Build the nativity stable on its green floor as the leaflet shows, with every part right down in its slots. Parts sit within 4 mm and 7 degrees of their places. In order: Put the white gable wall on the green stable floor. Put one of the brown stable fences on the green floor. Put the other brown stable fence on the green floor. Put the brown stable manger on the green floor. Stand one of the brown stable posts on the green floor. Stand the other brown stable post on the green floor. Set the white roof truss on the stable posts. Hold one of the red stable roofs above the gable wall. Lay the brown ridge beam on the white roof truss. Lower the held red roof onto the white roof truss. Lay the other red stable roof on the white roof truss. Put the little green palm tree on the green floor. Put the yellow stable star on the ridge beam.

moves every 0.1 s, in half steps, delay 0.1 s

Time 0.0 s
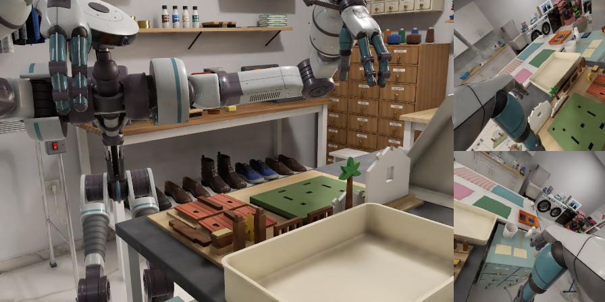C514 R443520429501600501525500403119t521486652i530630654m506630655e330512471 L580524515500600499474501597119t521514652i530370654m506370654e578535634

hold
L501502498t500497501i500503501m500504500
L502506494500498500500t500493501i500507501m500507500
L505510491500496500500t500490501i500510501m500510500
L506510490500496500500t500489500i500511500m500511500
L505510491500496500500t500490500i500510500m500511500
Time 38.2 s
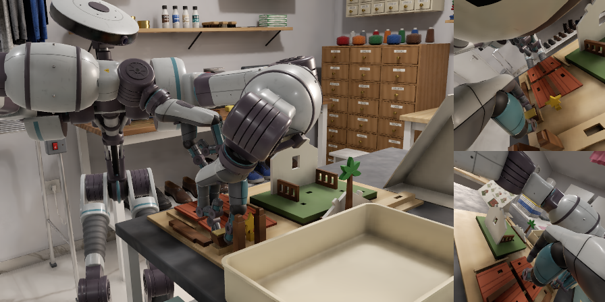C514 R494567491526596493591473469006t521539654i523577655m509554593e345511468 L497587445498600501563502423010t521465653i524423654m509446585e544526525

L509442511
L523428528503500500500m500500496
L541428550e538476547
L558440567503498503500
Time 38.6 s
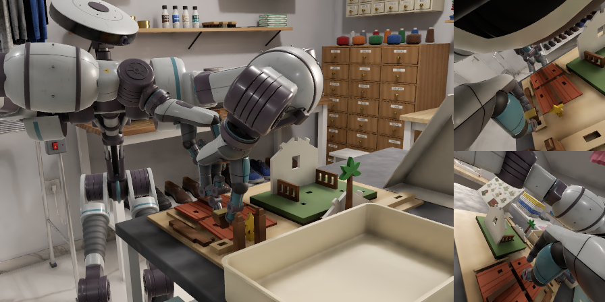C514 R494567491526596493591473468006t521539654i523577655m509554593e345511468 L500575448498600502563503423010t521465653i524423654m509446581e547520530

L570458578m500498498
L573474583
L573486586504500501500
L573494586506500502500
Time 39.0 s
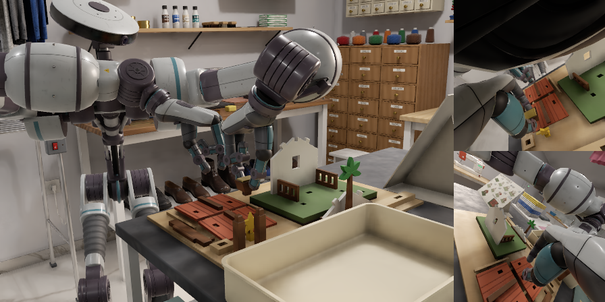C514 R494567491526596493591473469006t521539654i523577655m509554593e345511468 L514567464497600502564504423010t521465653i524423654m509444579e560519546

L575500587
L575506587504498501500
L575514587504498501500e541502587
L573518586506500502500
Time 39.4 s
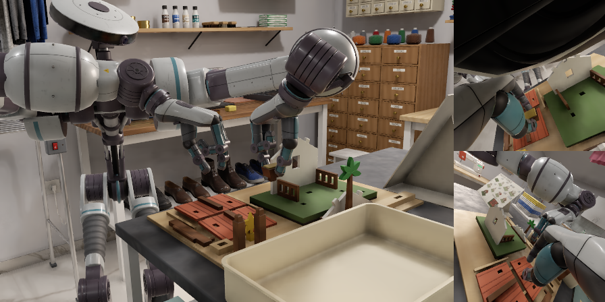C514 R494567491526596493591473469006t521539654i523577655m509554593e345511468 L529567481496600504565506424011t521465653i524423654m509444578e569520564

L572522585
L572528582504500501500
L569538579504498501500
L563550574e522522575
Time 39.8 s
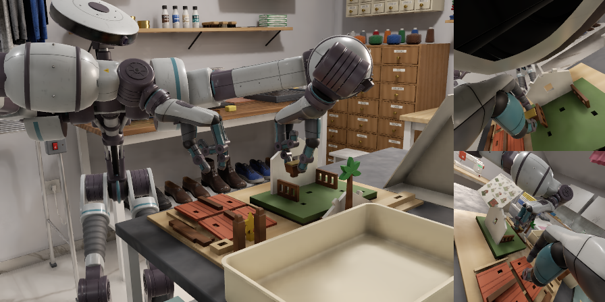C514 R494567491526596493591473469006t521539654i523577655m509554593e345511468 L543572498494600506565508424011t521465653i524423654m509444578e576524582

L550552558e515518556
L531546535502500501500e508510534
L514532515e504510514
L505516504
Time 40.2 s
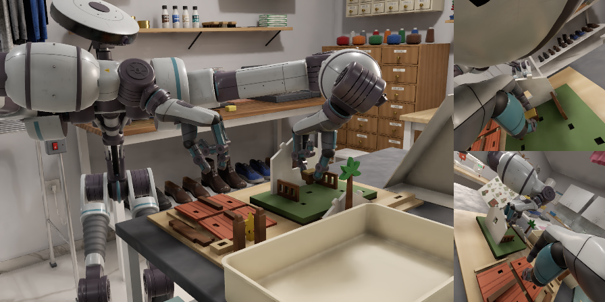C514 R494567491526596492591473469006t521539654i523577655m509554593e345511468 L552581509493600507565510425011t521465653i524423654m509444578e578527590

L502504501501500498500
L500500500
hold
hold
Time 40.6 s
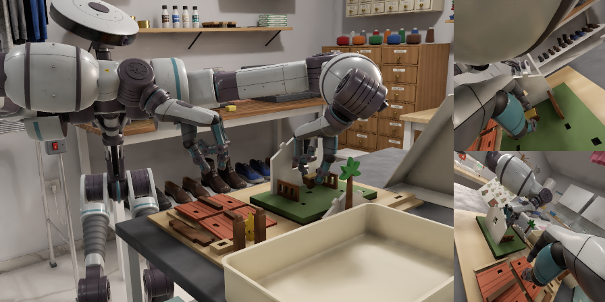C514 R494567491526596492591473469006t521539654i523577655m509554593e345511468 L552582509493600508565510425011t521465653i524423654m509444578e578527590

L497502503
L495506506500502497500
L495508506501502496500
L495508503501502496500
L497510500
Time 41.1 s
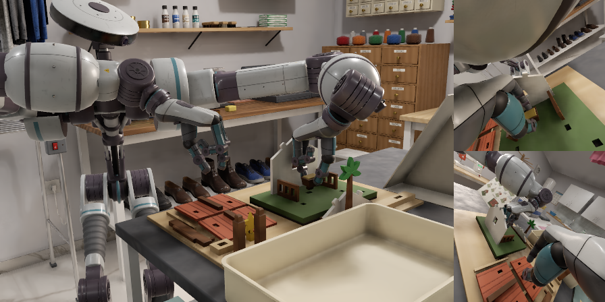C514 R494567491526596492591473469006t521539654i523577655m509554593e345511468 L551584510495600508565509424011t521465653i524423654m509444578e578527590

L499512502500502497500
L502512501
L500510500
L500510500
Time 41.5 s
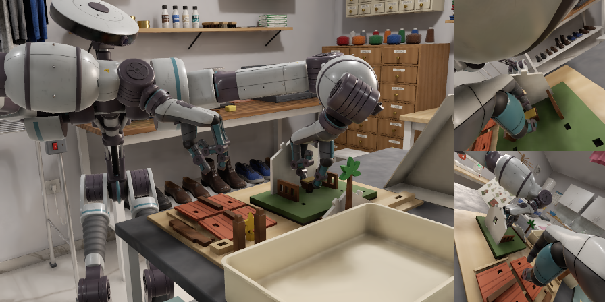C514 R494567491526596493591473469006t521539654i523577655m509554593e345511468 L551586510497600508564508424011t521465653i524423654m509444578e578527590

L500512500
L500512500
L500510500
L500506500
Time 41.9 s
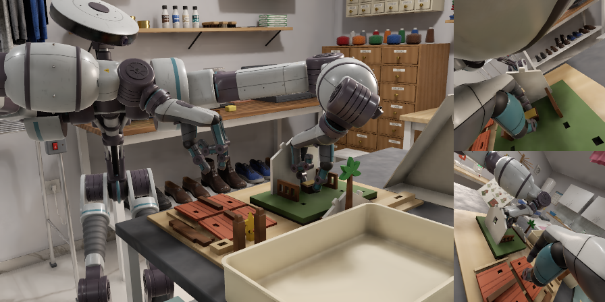C514 R494567491526596492591473469006t521539654i523577655m509554593e345511468 L551588510497600508564508424010t521464653i524423654m509444578e578528590

hold
hold
Lt501493498i501507498
L501500498t500498500i500502500
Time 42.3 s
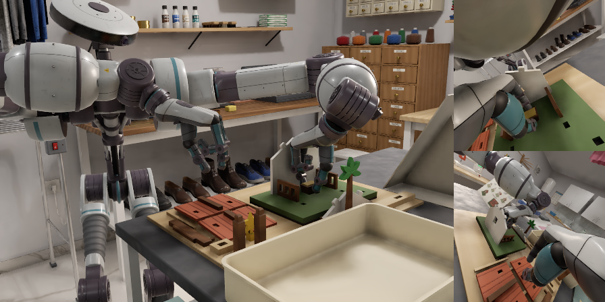C514 R494567491526596492591473469006t521539654i523577655m509554593e345511468 L551588510497600508564508424010t522464653i523423655m509444578e578528590

Lt500501500i500499500
hold
Lt500501500
L500498500t500502500i500500499
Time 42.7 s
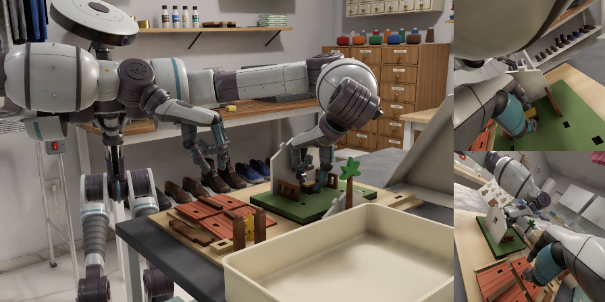C514 R494567491526596493591473469006t521539654i523577655m509554593e345511468 L551588510497600508564508424012t521465653i523421655m509444578e578528590

L500486500t500503500i500499500
L501474498500498500500t500502500
L500468494500494500500
L497468492500488500500i499498500m500501504
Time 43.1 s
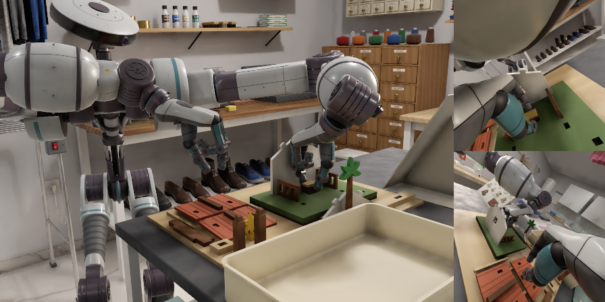C514 R494567491526596493591473469006t521539654i523577655m509554593e345511468 L551585510497600508565508424015t521468653i523420655m509444578e578527590

L493472483500478500500t500499500i499498500m500501507
L491478476499468502500t500501500i499497500m500500507
L488484471499460502500t500503500i499496500m500500503
L487486470498458499500m500502505
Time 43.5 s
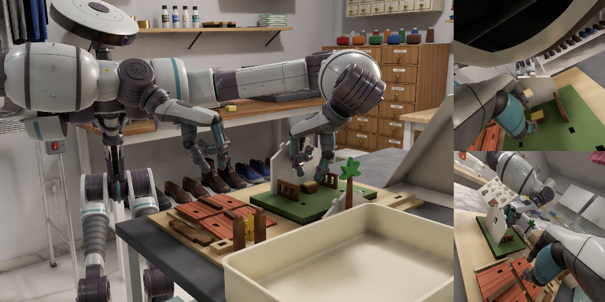C514 R494567491526596492591473469006t521539654i523577655m509554593e345511468 L550580506495600507577508436016t521468653i523417655m509445585e578525590

L485488468498458499500i500498500m500501507
L484488467497458500500i500499500m500501505
L484488467499458502500m500500503e502504513
L485490468499458502500m500499502e504510511
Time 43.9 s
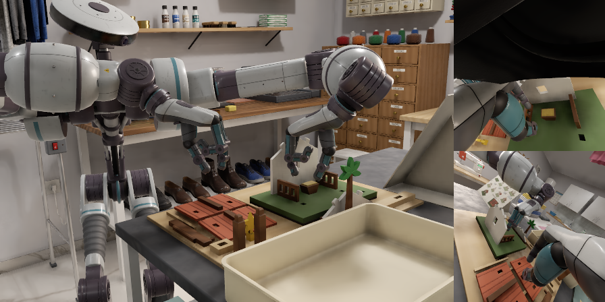C514 R494567491526596493591473469006t521539654i523577655m509554593e345511468 L547577499494600505592507461020t521470653i523414655m509446591e578525591

L485490468499458502500
L484490467497458500500
L482490469497458500500
L482490469497458500500
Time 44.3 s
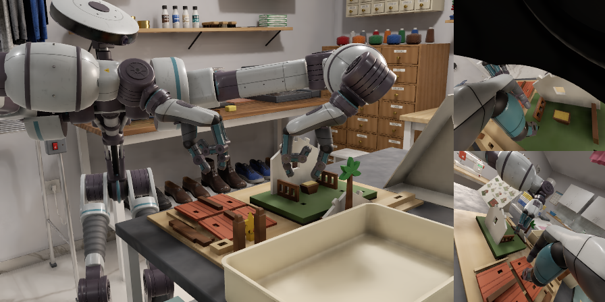C514 R494567491526596493591473469006t521539654i523577655m509554593e345511468 L543575493493600503599507489020t521470653i523414655m509445593e578525594

L484490467497458500500
L484492467498458499500
L484492467498458499500
L481492467497458500500
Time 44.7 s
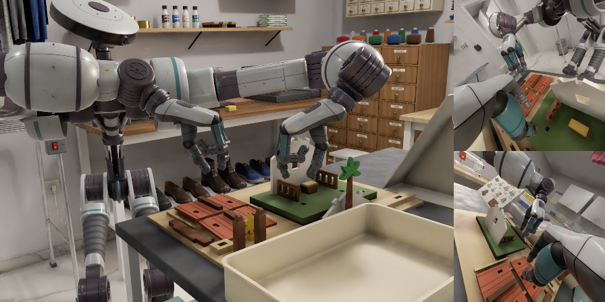C514 R494567491526596493591473469006t521539654i523577655m509554593e345511468 L540573486493600501598506518020t521470653i523414655m509445593e578524596

L481492467497458500500
L484492467497458500500
L484492467498458499500
L484494467498456499500
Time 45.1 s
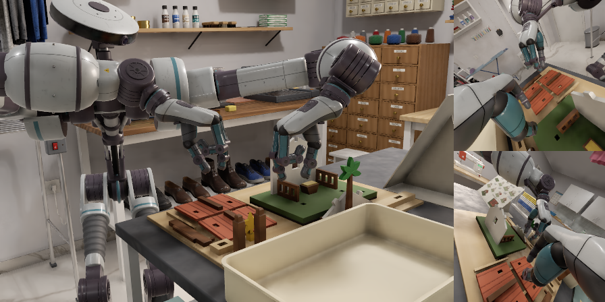C514 R494567491526596493591473469006t521539654i523577655m509554593e345511468 L537571479494600499589506545020t521470653i523414655m509445593e579523598

L481494467498458499500
L482492466497458500500
L484494467498458499500
L484494467498458499500e499494502
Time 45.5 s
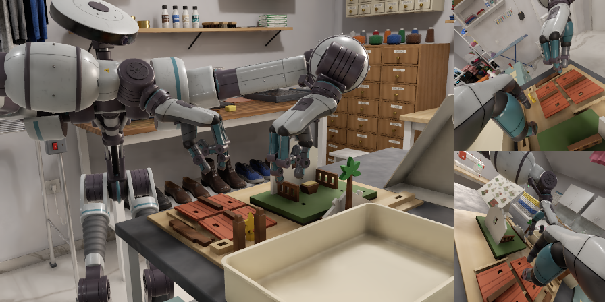C514 R494567491526596493591473469006t521539654i523577655m509554593e345511468 L533569472494600498572506569020t521470653i523414655m509445593e578521599

L482494466498458499500
L481494467498458499500
L482494466498458499500
L481494467498458499500
